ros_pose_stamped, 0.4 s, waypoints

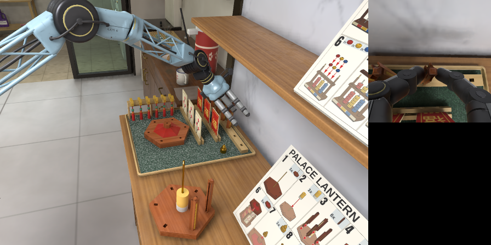R 1053 -238 925, 53 -37 -77, -51 -86 6, 14, tips 0 -19 176, 30 124 157, 0 18 179, -30 124 157. Base. Camera 174 -806 1533, 59 57 -57, 71 -70 3
pose: {position: {x: 1.0532, y: -0.2382, z: 0.9251}, orientation: {x: 0.909, y: -0.241, z: 0.320, w: 0.117}}
gripper: {position: 0.0137}
thumb: {thumb_x: 0.0000, thumb_y: -0.0190, thumb_z: 0.1760}
index: {index_x: 0.0303, index_y: 0.1244, index_z: 0.1569}
middle: {middle_x: 0.0000, middle_y: 0.0179, middle_z: 0.1785}
ring: {ring_x: -0.0303, ring_y: 0.1241, ring_z: 0.1572}
base: {forward: 0.0000, left: 0.0000, turn_left: 0.000}

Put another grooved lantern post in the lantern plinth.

pose: {position: {x: 1.0493, y: -0.2406, z: 0.9468}, orientation: {x: 0.909, y: -0.237, z: 0.322, w: 0.116}}
gripper: {position: 0.0000}
thumb: {thumb_x: 0.0000, thumb_y: 0.0006, thumb_z: 0.1671}
index: {index_x: 0.0303, index_y: 0.1177, index_z: 0.1627}
middle: {middle_x: 0.0000, middle_y: -0.0131, middle_z: 0.1633}
ring: {ring_x: -0.0303, ring_y: 0.1174, ring_z: 0.1628}
